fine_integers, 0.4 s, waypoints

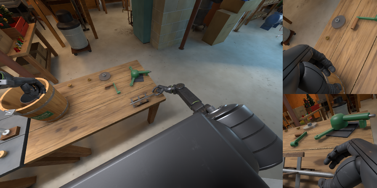R 468 -326 44, 0 86 -51, 100 0 0, 26, tips 12 20 104, 20 58 105, 5 59 105, -8 34 55, -18 33 50. L 561 299 313, -22 8 -97, -88 42 23, 23, tips 13 -21 105, 18 -56 106, 4 -57 106, -11 -57 103, -23 -59 92. Base. Camera 117 -31 694, 50 -25 -83, -44 -90 0
46841,-32589,4429,-15855,-15948,-9071,2596,1231,1998,10408,2025,5818,10535,529,5890,10509,-844,3371,5542,-1830,3301,5011,56115,29856,31324,15946,-25219,-2750,2266,1261,-2145,10467,1765,-5642,10574,373,-5702,10591,-1055,-5743,10255,-2341,-5866,9162,0,0,0

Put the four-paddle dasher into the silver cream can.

46777,-31826,3506,-15882,-15958,-9049,2617,1280,1949,10445,1982,5754,10536,527,5868,10514,-848,3294,5551,-1812,3303,5019,56112,29859,31324,15950,-25221,-2757,2262,1259,-2153,10467,1762,-5637,10575,317,-5684,10581,-1063,-5806,10265,-2365,-5847,9165,10,5,1
